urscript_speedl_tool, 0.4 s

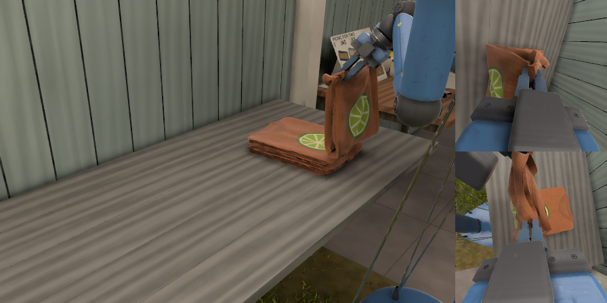R 454 323 1355, -57 78 -27, -71 -29 64, 8. L 342 326 1226, -61 77 17, -60 -59 54, 13. Base. Camera 652, 0 42 91, 100 0 0

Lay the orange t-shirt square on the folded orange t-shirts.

speedl(in_tool([0.000, 0.000, 0.000, 0.00, 0.00, 0.00]), a=5) # right
rq_move(240) # right
speedl(in_tool([0.000, 0.000, 0.000, 0.00, 0.00, 0.00]), a=5) # left
rq_move(233) # left
set_base([-0.001, -0.001, 0.001])
